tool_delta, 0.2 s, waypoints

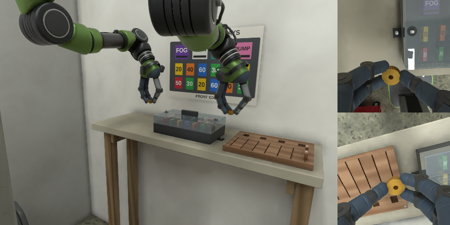R 203 139 685, 4 100 6, -74 -1 67, 14, tips 0 -15 144, 12 17 146, -12 15 146. L -68 138 868, 4 100 6, 74 1 -67, 13, tips 0 14 143, 12 -15 146, -12 -17 146. Base. Camera 1118, 0 22 98, 100 -1 0

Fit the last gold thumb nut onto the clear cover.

R497506496500500500487t500515494i500488496m500485494 L504502497501500505487t500483492i500514494m500516494
